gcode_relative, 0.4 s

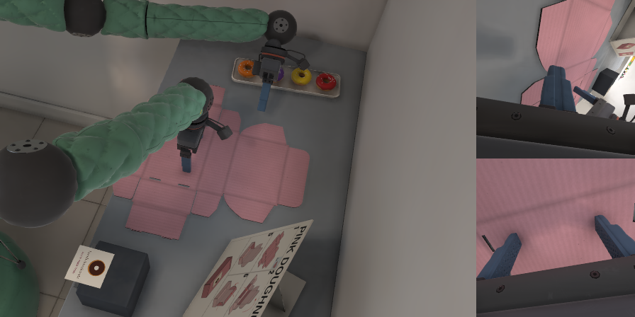R 788 234 815, 0 0 -100, -15 -99 0, 99. L 952 372 853, -11 -76 -65, -8 -64 76, 0. Base. Camera 879 -497 1889, 2 56 -83, 99 8 8

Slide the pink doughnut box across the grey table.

T1 G91 G1 X-52.3 Y8.2 Z0.8 A-0.1 B-0.3 C0.9 S99.0
T2 G91 G1 X13.7 Y-15.2 Z-21.0 A-4.1 B0.6 C0.3 S0.0
